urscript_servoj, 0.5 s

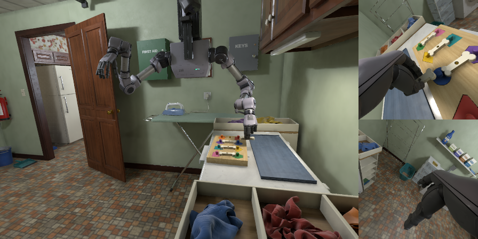R joints 36 42 127 48 -115 26, 486 -386 488, 0 0 -100, 100 0 0, 96, tips 15 -12 123, 26 105 124, 5 106 125, -16 106 122, -40 102 103. L joints -39 35 118 14 -39 19, 300 390 81, 2 1 -100, -100 7 -2, 11, tips 15 -32 123, 22 -59 125, 5 -58 125, -12 -42 57, -28 -39 52. Torso joints 792. Base. Camera 1447 275 460, -94 -26 -22, -25 97 -5
servoj([0.6246, 0.7323, 2.2126, 0.8335, -2.0118, 0.4594]) # right
rq_move(0) # right
set_thumb([0.015, -0.012, 0.123]) # right
set_index([0.026, 0.105, 0.124]) # right
set_middle([0.005, 0.106, 0.125]) # right
set_ring([-0.016, 0.106, 0.122]) # right
set_little([-0.040, 0.102, 0.103]) # right
servoj([-0.6726, 0.6053, 2.0563, 0.2526, -0.6730, 0.3375]) # left
rq_move(225) # left
set_thumb([0.015, -0.032, 0.123]) # left
set_index([0.022, -0.059, 0.125]) # left
set_middle([0.005, -0.058, 0.125]) # left
set_ring([-0.012, -0.042, 0.057]) # left
set_little([-0.028, -0.039, 0.052]) # left
set_torso([0.792])
set_base([0.000, 0.000, 0.0000])

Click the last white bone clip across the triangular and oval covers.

servoj([0.6248, 0.7305, 2.2128, 0.8312, -2.0128, 0.4582]) # right
servoj([-0.8994, 0.2138, 2.2376, 0.0801, -0.6545, 0.0787]) # left
rq_move(255) # left
set_thumb([0.020, -0.069, 0.105]) # left
set_index([0.020, -0.038, 0.116]) # left
set_middle([0.005, -0.039, 0.114]) # left
set_little([-0.027, -0.039, 0.052]) # left
set_base([0.000, 0.000, 0.0001])
